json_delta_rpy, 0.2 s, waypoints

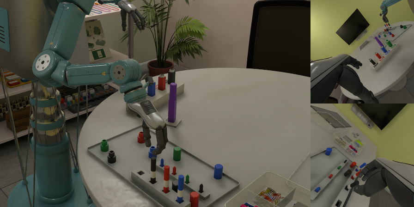R -61 -704 145, 1 0 -100, -9 -100 0, 26, tips 15 26 125, 21 67 126, 3 67 126. L 479 -11 234, 1 -26 -97, -4 97 -26, 96, tips 15 12 123, 21 -106 124, 4 -106 125. Base. Camera -721 -1360 747, 64 63 -45, 71 -70 2

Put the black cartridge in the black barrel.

{"right": {"position": {"x": -6.7, "y": -10.1, "z": -6.4}, "rotation": {"roll": -0.1, "pitch": 0.5, "yaw": -2.7}, "thumb": {"thumb_x": 0.1, "thumb_y": -0.3, "thumb_z": 0.0}, "index": {"index_x": 0.0, "index_y": 0.1, "index_z": 0.0}, "middle": {"middle_x": -0.1, "middle_y": -0.8, "middle_z": -0.1}}, "base": {"forward": -0.2, "left": -0.1, "turn_left": 0.0}}
